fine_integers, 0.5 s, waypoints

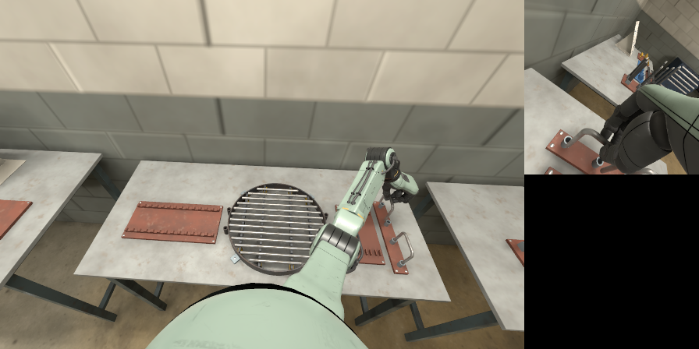R 593 -538 154, 0 -5 -100, -13 -99 5, 5, tips 20 43 149, 31 68 150, 8 67 150, -13 49 72. Head -3 49. Camera 108 -5 873, 66 -4 -75, -6 -100 0
59290,-53824,15379,30860,-1961,-12,484,1974,4333,14852,3098,6779,15005,807,6674,15022,-1343,4900,7240,-565,8492

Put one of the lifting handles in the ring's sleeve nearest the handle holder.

57395,-42385,16384,30832,-1977,-75,0,2123,5823,14343,2970,6122,14783,741,5827,14645,-1345,5078,6806,-531,8517
